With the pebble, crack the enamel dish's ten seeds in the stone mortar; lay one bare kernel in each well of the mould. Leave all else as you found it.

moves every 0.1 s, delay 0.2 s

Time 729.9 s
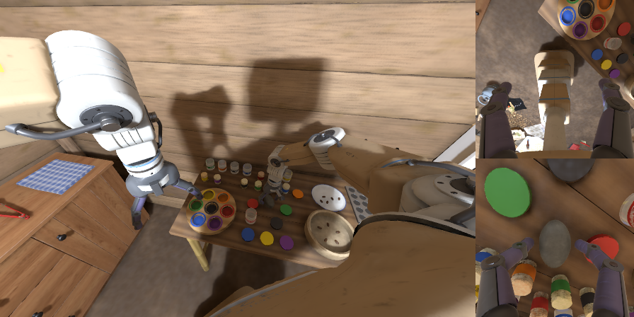C542 R543678365499600500405500469061t500461646i500538647e567568334 L461588300500600500585500553126t500575646i500426647e430508256 E468542

Rt500505500i500495500
Rt500505500i500495500
Rt500505500i500495500
Rt500506500i500495500
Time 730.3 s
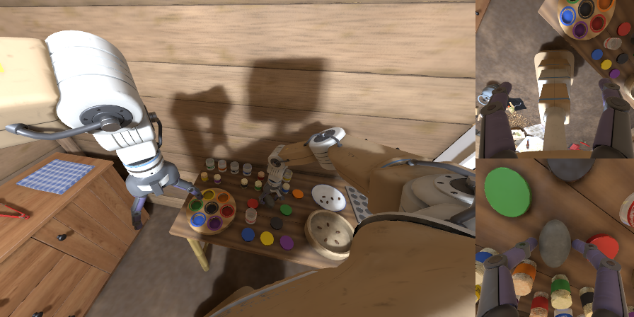C542 R543678365499600500405500469050t500466646i500533647e567568334 L461588300500600500585500553126t500575646i500426647e430508256 E468542

Rt500501500i500499500
Rt500511497i500484496
Rt500522492i500468488
Rt500530487i500457479
Rt500529488i500459480
Rt500529488i500458480
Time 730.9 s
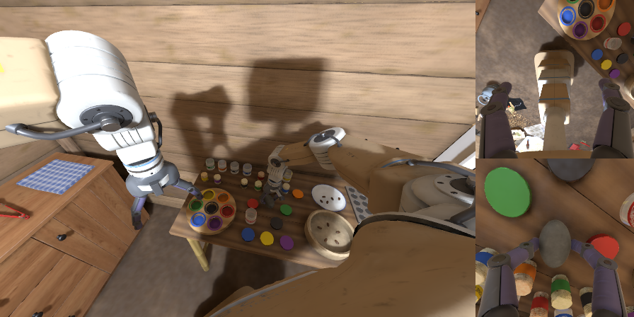C542 R543678365499600500405500469039t500472646i500528646e567568334 L461588300500600500585500553126t500575646i500426647e430508256 E468542

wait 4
R500496498
hold
hold
hold
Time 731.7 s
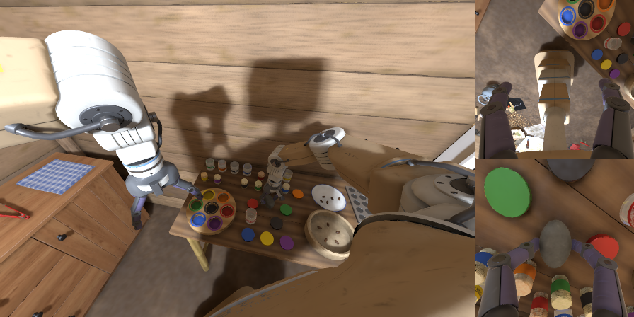C542 R543678365499600500405500469039t500473645i500528646e567568334 L461588300500600500585500553126t500575646i500426647e430508256 E468542

R502486496
R507475492
R521470483500499500500
R534469474499498500500
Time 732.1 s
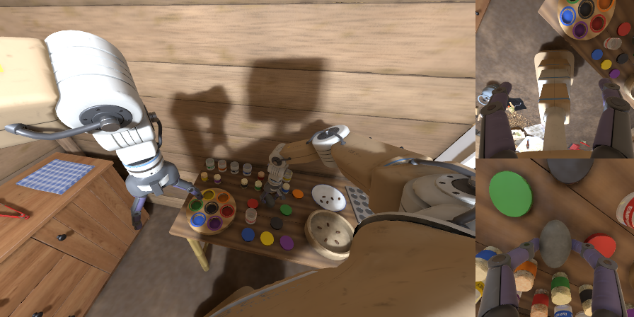C542 R544675364499600501405500469039t500473645i500528646e569566334 L461588300500600500585500553126t500575646i500426647e430508256 E468542

R542470469499497500500e551475489
R544473467500497500500e550477483
R545476466500497500500e548482477
R547477465499497500500
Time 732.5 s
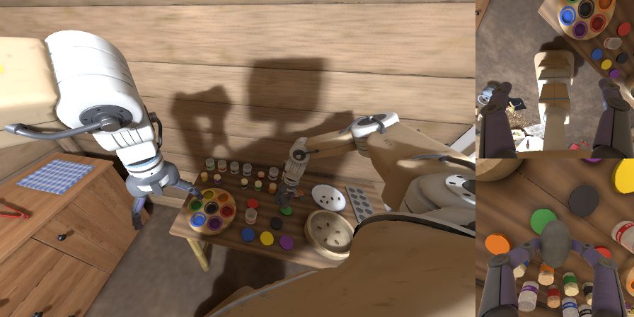C542 R559663354500600501406500466039t500473645i500528646e589556332 L461588300500600500585500553126t500575646i500426647e430508256 E468542

R547479465499497500500
R543482467499497500500
R540485470
R533489475500499500500
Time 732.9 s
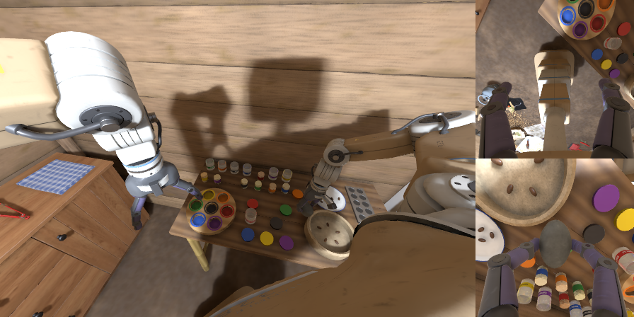C542 R579654339499600501407500462039t500473645i500528646e611548318 L461588300500600500585500553126t500575646i500426647e430508256 E468542

R526493480500499500500
R519495485
R510497491
hold
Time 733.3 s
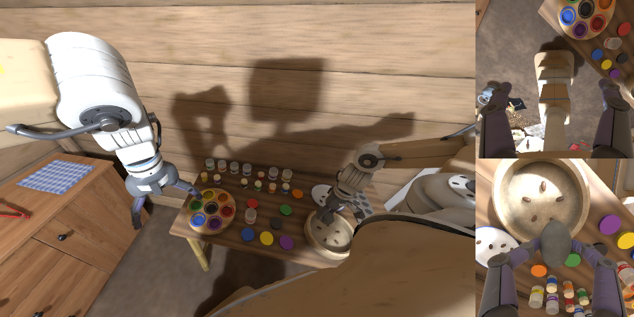C542 R593650330499600500408500460039t500473645i500528646e623543304 L461588301500600500585500553126t500575646i500426647e429508257 E468542

hold
hold
hold
hold
R500498499
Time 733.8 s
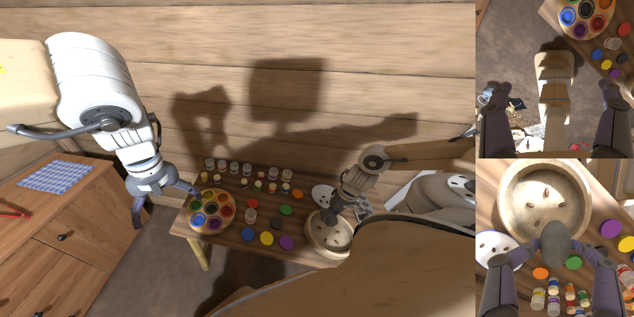C542 R595650329499600500408499460039t500473645i500528646e624543301 L461588301500600500585500553126t500575646i500426647e430508256 E468542

hold
hold
R499498499
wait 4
Re497497505 Le504501501
hold
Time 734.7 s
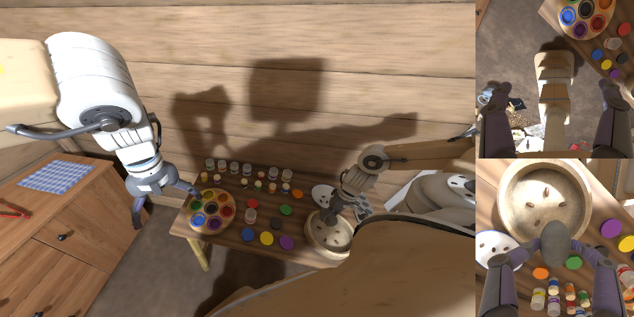C542 R595651329499600500408499460039t500473645i500528646e624543302 L461588301500600500585500553126t500575646i500426647e430508256 E468542

Re497497505
hold
Re497496505 Le503500500
hold
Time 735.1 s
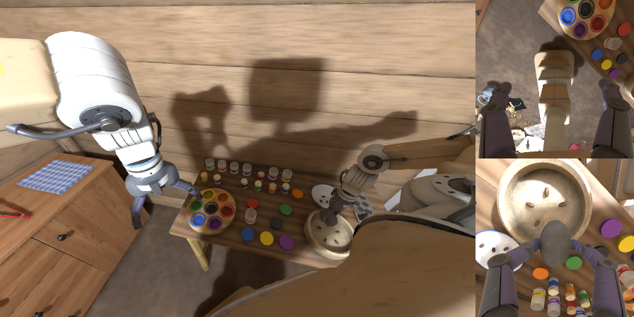C542 R594651329499600500408499460039t500473645i500528646e623542303 L461589301500600500585500553126t500575646i500426647e430509257 E468542

hold
hold
hold
R500488498500499499500
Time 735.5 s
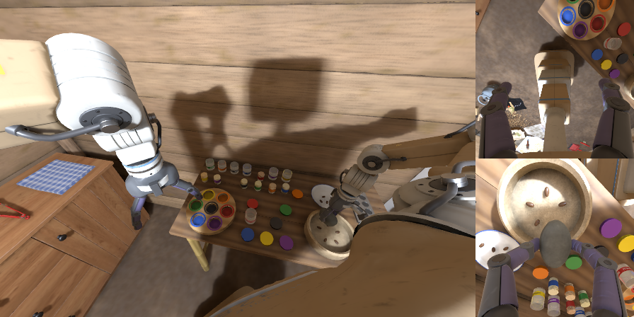C542 R594651329499600500408499460039t500473645i500528646e623540304 L461589301500600500585500553126t500575646i500426647e430508256 E468542

R500490498
R499543499500500500500
R500596499
R502536499
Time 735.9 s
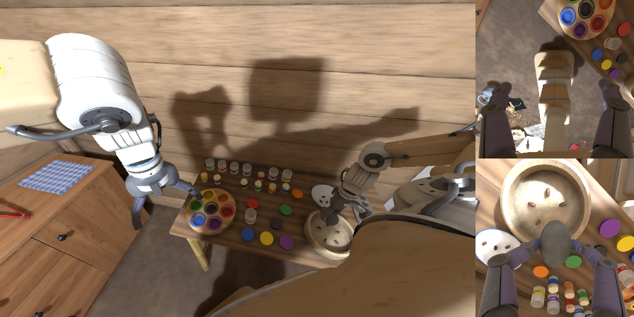C542 R595648329500600500409500459039t500473645i500528646e623539303 L461589301500600500585500553126t500575646i500426647e430508256 E468542

R500431499501500500500
R491418500501511500500
R479478501500527500500
R469520509500537500500
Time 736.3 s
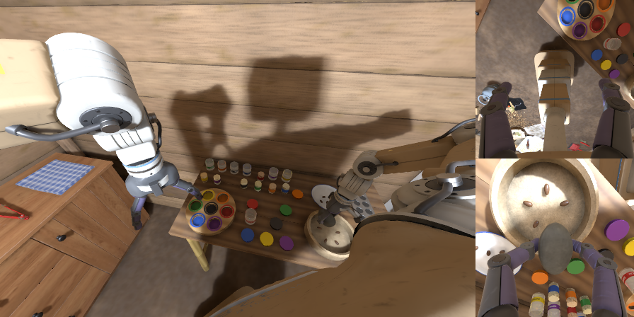C542 R594652329500600500407500462036t500474645i500527646e621543306 L461589300500600500585500553126t500575646i500426647e430508255 E468542

R467533513500539500500
R476524509500529500500
R490508501500514500500
hold
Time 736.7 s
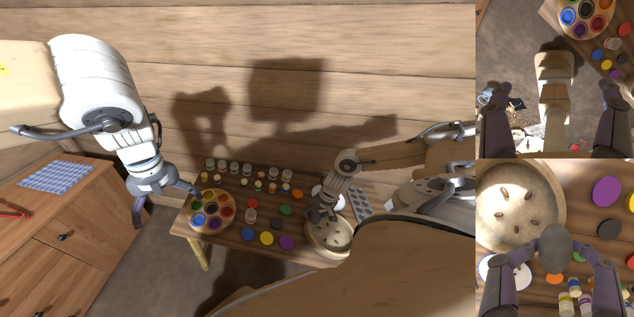C542 R582660333500600500401500513036t500474645i500527646e616549312 L461589301500600500585500553126t500575646i500426647e430508256 E468542

hold
R500497500
R502495511t500531487i500454475
R506493523t500532486i500453474
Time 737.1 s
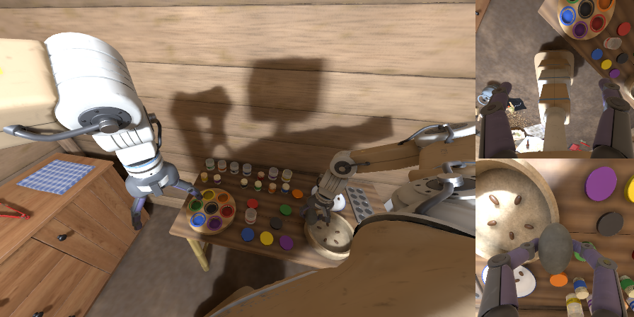C542 R581661334500600500402500520036t500474645i500527646e614552314 L461588300500600500585500553126t500575646i500426647e430508257 E468542

R511499535t500533485i500453473
R513509542
R511523536
R508533525e473524516
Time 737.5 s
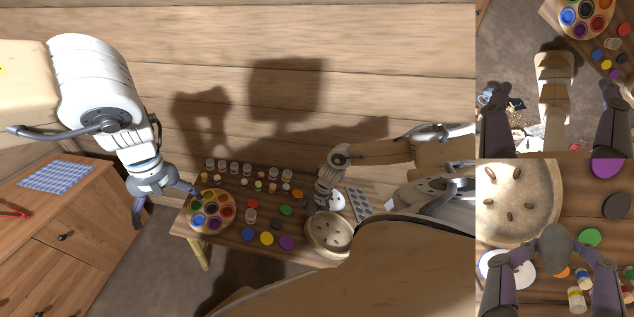C542 R584661346500600500402500520036t500474645i500527645e613553316 L461589301500600500585500553126t500575646i500426647e430508256 E468542

R505535514501501499500
R502530506
R501522499
R500514498t500525490i500462482
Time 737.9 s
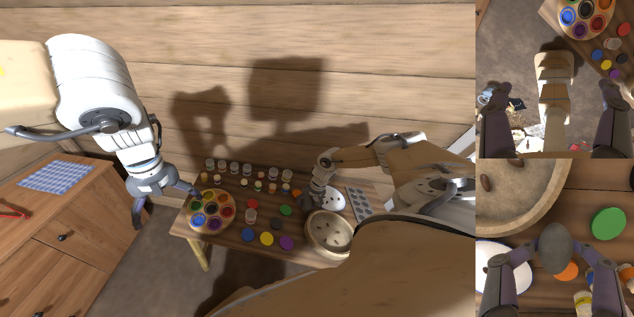C542 R587676356500600499402500520036t500474645i500527645e602562322 L461589300500600500585500553126t500575646i500426647e430508256 E468542

R499506498t500509498i500486497
Rt500499500i500501500
Rt500497500i500503500
Rt500496500i500505500
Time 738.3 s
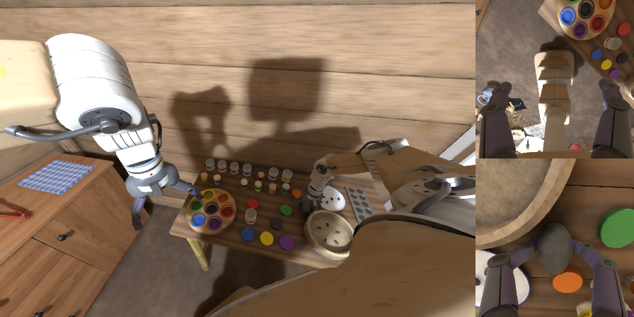C542 R587682356500600500402500520037t500473645i500527646e598568323 L461589300500600500585500553126t500575646i500426647e430508256 E468542

Rt500491500i500509500
Ri500508501
Rt500494501
Ri500502501
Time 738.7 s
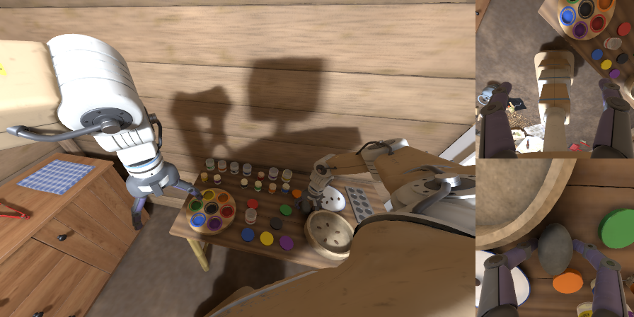C542 R588682356500600500402500520050t500466645i500533646e598568322 L461589300500600500585500553126t500575646i500426647e430508256 E468542

hold
R500497499
R499492499
R499486499
R500489498
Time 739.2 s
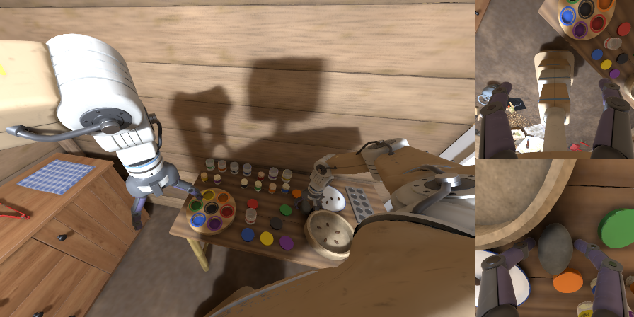C542 R588682356500600500402500520058t500462646i500537647e598568323 L461589300500600500585500553126t500575646i500426647e430508256 E468542

R500495498
hold
Rt500505500i500495500
hold
Rt500505500i500495500
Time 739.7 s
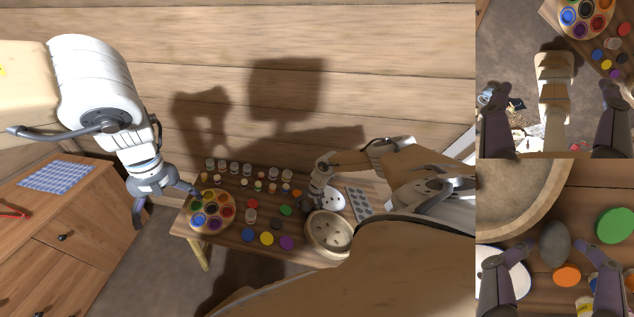C542 R587679356500600500402500520058t500462646i500537647e600566322 L461589300500600500585500553126t500575646i500426647e430508256 E468542

Rt500505500i500495500
Rt500506500i500495500
Rt500506500i500494500
Rt500501500i500494500
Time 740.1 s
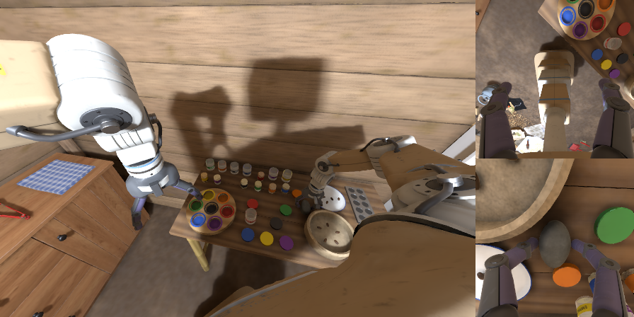C542 R587679356500600500402500520047t500468646i500532647e600566322 L461589300500600500585500553126t500575646i500426647e430508256 E468542

R499498499t500513496i500481494
Rt500526490i500463484
Rt500537482i500451472
Rt500536483i500452473
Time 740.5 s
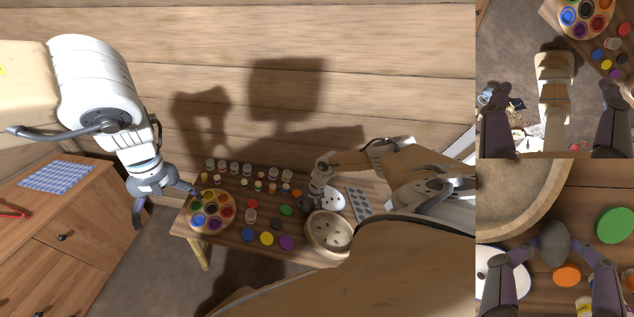C542 R587679357500600500402500520040t500471646i500528647e600566322 L461589300500600500585500553126t500575646i500426647e430508256 E468542

Ri500451472
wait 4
R500496498
hold
hold
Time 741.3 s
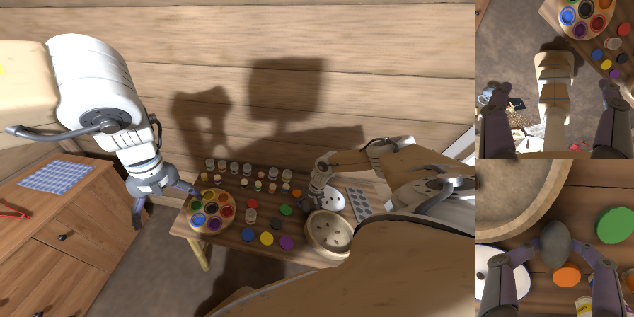C542 R587679356500600500402500520038t500473645i500528646e600566322 L461589300500600500585500553126t500575646i500426647e430508256 E468542

hold
R499485498
R500472498
R501459495500498500500
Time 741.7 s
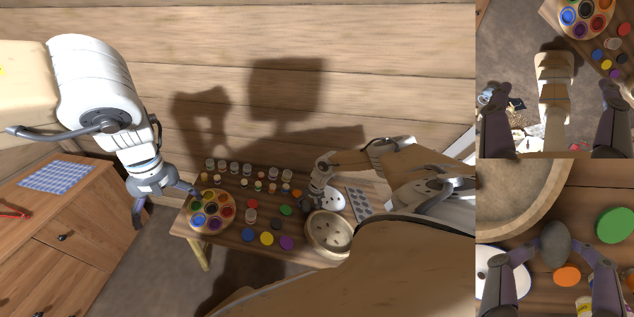C542 R587678356500600500402500520038t500473645i500528646e600566322 L461589300500600500585500553126t500575646i500426647e430508256 E468542

R503451490500496500500
R509452478500493500500
R515458465500490501500
R519468456499488501500
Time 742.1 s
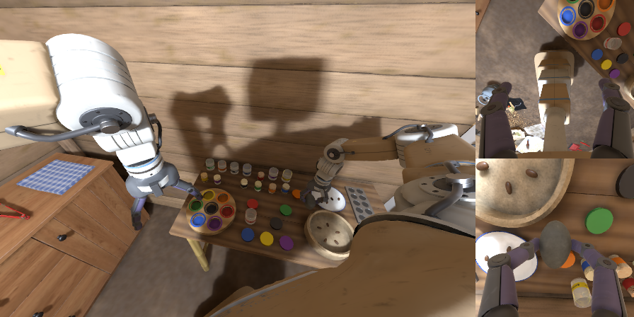C542 R589660354500600501401500516038t500473645i500528646e608555319 L461589300500600500585500553126t500575646i500426647e430508256 E468542

R522476451499487500500
R522484450499488500500 L499499498
R521490451499489500500e517479469
R519494457500491500500e512484473
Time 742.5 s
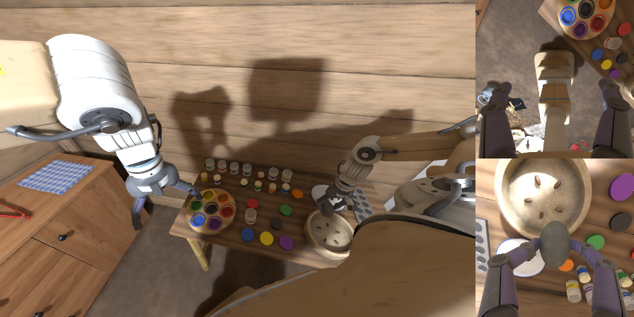C542 R597648335500600501400500498038t500473645i500528646e621542306 L461589300500600500585500553126t500575646i500426647e430508256 E468542

R515496464500494501500e508486478
R512496471499496500500
R509497478499497500500
R505498488
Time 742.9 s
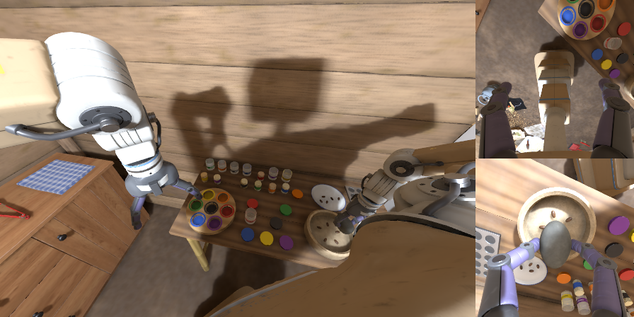C542 R605646318500600500401500487038t500473645i500528646e627532294 L461588301500600500585500553126t500575646i500426647e430508257 E468542

hold
hold
hold
hold
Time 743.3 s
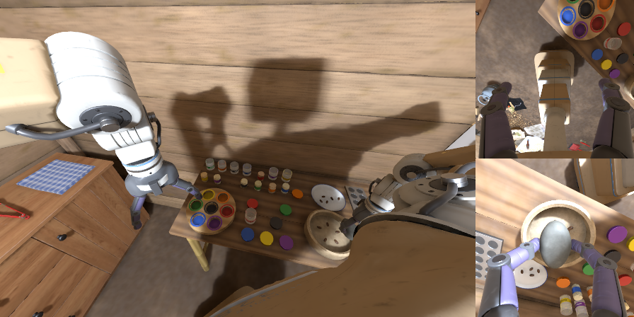C542 R607646314500600500401500485038t500473645i500528646e628530291 L461588301500600500585500553126t500575646i500426647e430508257 E468542

hold
R500498498
R500499498
hold
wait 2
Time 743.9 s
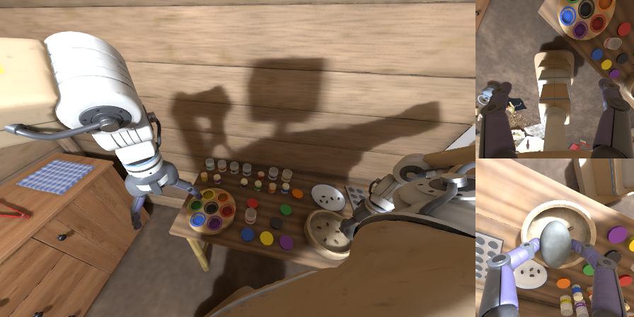C542 R607646314500600500401500485038t500473645i500528646e628530291 L461588301500600500585500553126t500575646i500426647e430508256 E468542

hold
Re498496505
Re494493512
Re494492512
Re494494511
R499497499501500500500
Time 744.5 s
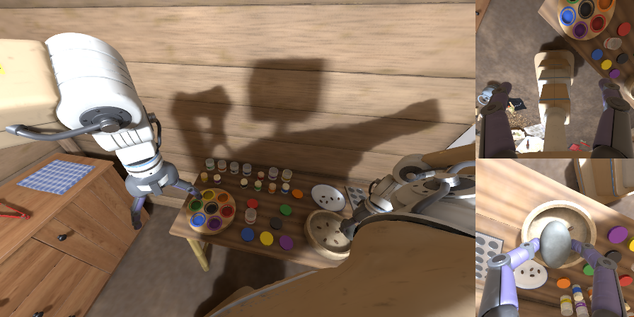C542 R607646314500600500401500485038t500473645i500528646e627529293 L461588301500600500585500553126t500575646i500426647e430508257 E468542

Re497497505
R500498498
hold
hold
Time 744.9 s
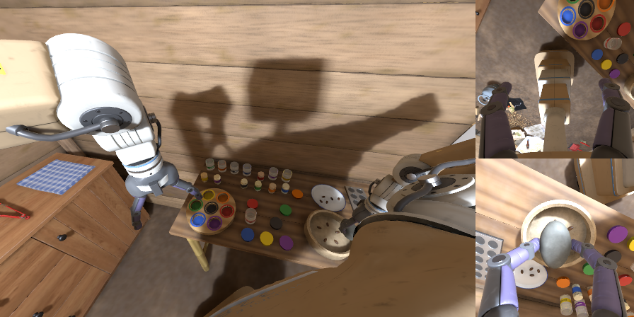C542 R607646314500600500401500485038t500473645i500528646e625526296 L461589301500600500585500553126t500575646i500426647e430508256 E468542

hold
R501553500
R501606501
R501549501
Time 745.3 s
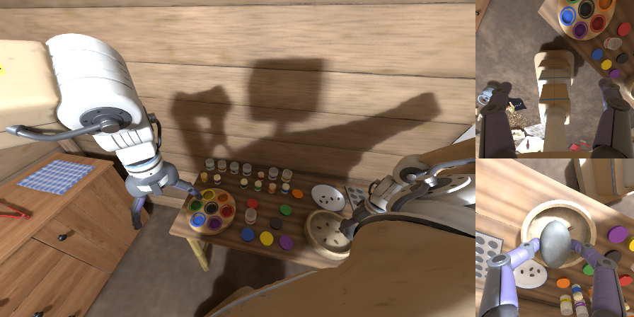C542 R607650315500600501401500485038t500473645i500528646e625526297 L461589301500600500585500553126t500575646i500426647e430508257 E468542

R500441500
R491412502501503500500
R474458511500509500500
R462503524500513500500
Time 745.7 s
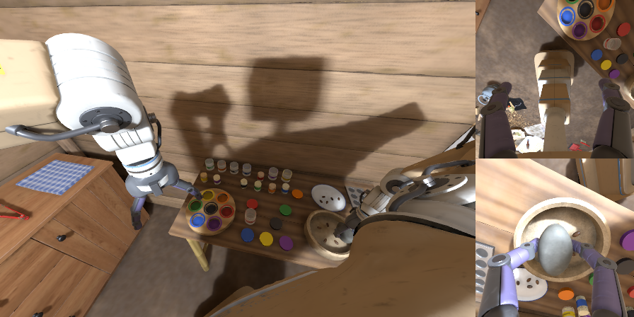C542 R607660315500600500401500485035t500474645i500526645e623537301 L461589300500600500585500553126t500575646i500426647e429508255 E468542

R458520532500515500500
R459521531500516500500
R457519528500516500500
R465513520500512500500
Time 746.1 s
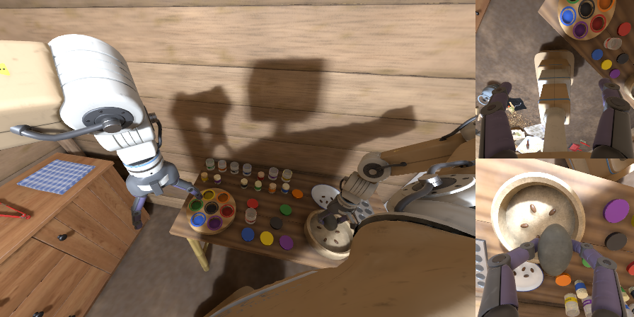C542 R592655326500600500400500505035t500474645i500526645e622540305 L461589301500600500585500553126t500575646i500426647e430508257 E468542

R482504508
R496499501501501500500
hold
hold
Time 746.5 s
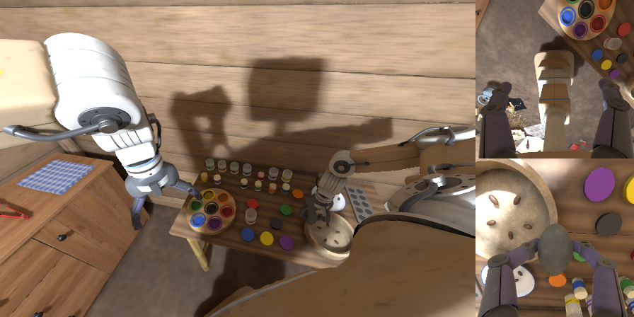C542 R580661333500600499402500519035t500474645i500526645e615553313 L461589300500600500585500553126t500575646i500426647e430508256 E468542

hold
R503494510
R507492523
R511500535500501500500
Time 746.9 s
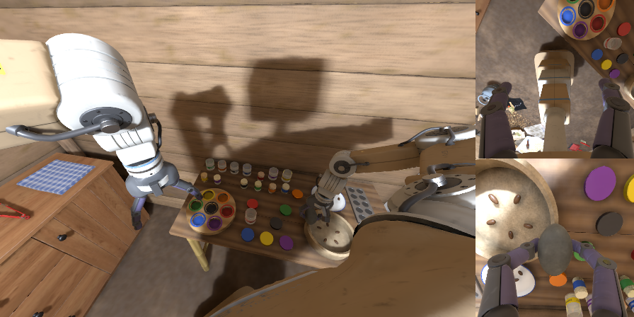C542 R580661334500600500402500519035t500474645i500526645e615553313 L461589301500600500585500553126t500575646i500426647e430508256 E468542

R513511541
R511524535
R508534526
R505536513
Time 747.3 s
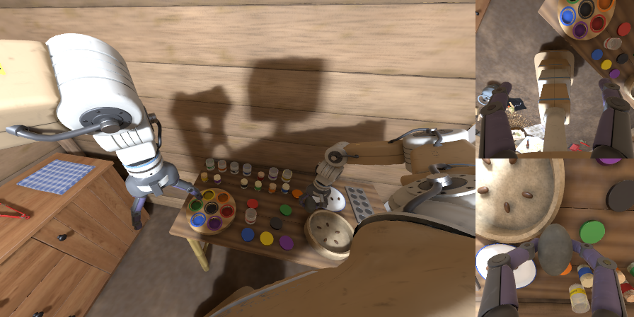C542 R585664350500600499402500520035t500474645i500526645e611556316 L461589301500600500585500553126t500575646i500426647e430508256 E468542

R502530504
R500522500
R500514498t500526490i500462483
R500506498501501500500t500509498i500486497
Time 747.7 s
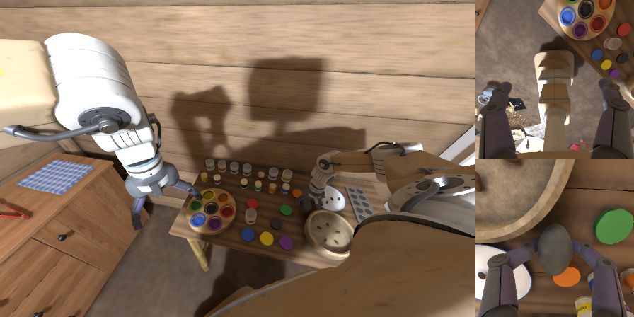C542 R587679356500600499402500520035t500474645i500526645e602568320 L461589300500600500585500553126t500575646i500426647e430508256 E468542

Rt500499500i500501500
Rt500497500i500503500
R499499498t500496500i500505500
Rt500491500i500509500
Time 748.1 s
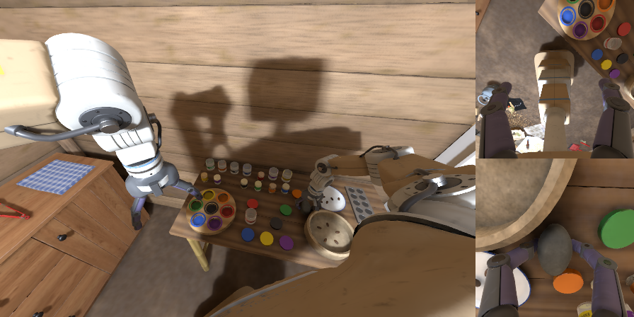C542 R588682356500600500402500521039t500472645i500528646e600571320 L461589300500600500585500553126t500575646i500426647e430508256 E468542

Rt500491501
Rt500494501i500506501
hold
hold
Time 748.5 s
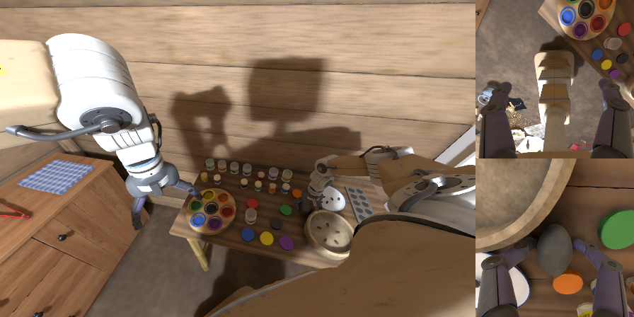C542 R587682356500600500402500521055t500463646i500535646e599571320 L461589300500600500585500553126t500575646i500426647e430508256 E468542

R500497498
R500490500
R499484501
R500487500
hold
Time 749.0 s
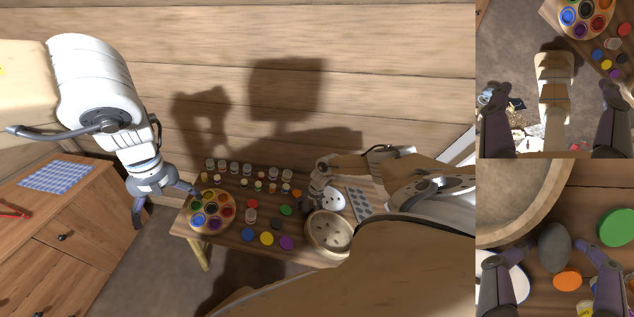C542 R587680356500600500402499521058t500463646i500537647e600570320 L461589300500600500585500553126t500575646i500426647e430508256 E468542

hold
Rt500505500i500495500
hold
Rt500505500i500495500
Rt500505500i500495500
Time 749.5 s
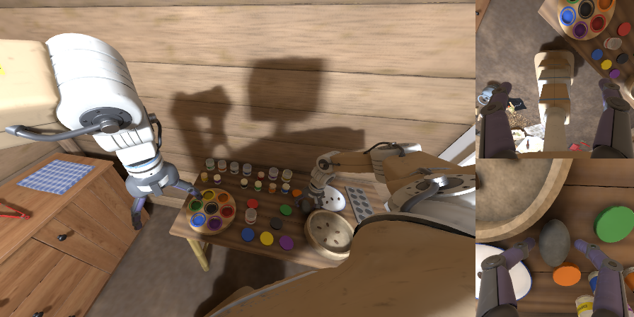C542 R587678357500600500402500521057t500463646i500537647e601568320 L461589300500600500585500553126t500575646i500426647e430508256 E468542

Rt500505500i500495500
Rt500505500i500494500
Rt500500499i500494500
Rt500507498i500490497
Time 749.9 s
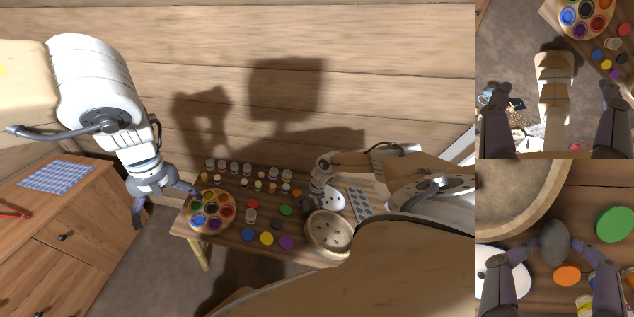C542 R587678357500600500402500521045t500469646i500531647e601568320 L461589300500600500585500553126t500575646i500426647e430508256 E468542

Rt500521493i500471489
Rt500534486i500456477
Rt500536483i500452473
Rt500536484
hold
Ri500451473
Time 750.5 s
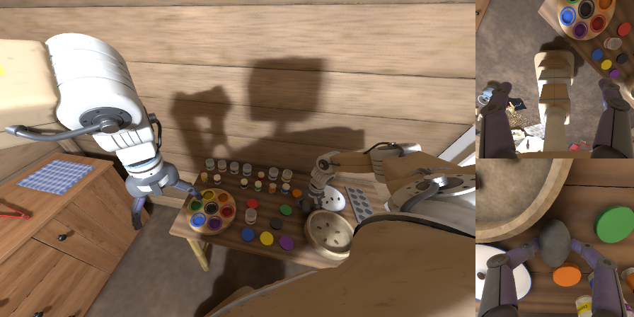C542 R587678357500600500402500521039t500472645i500528646e601569320 L461589300500600500585500553126t500575646i500426647e430508256 E468542

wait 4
R499496498
hold
hold
hold
R500483498e505488502
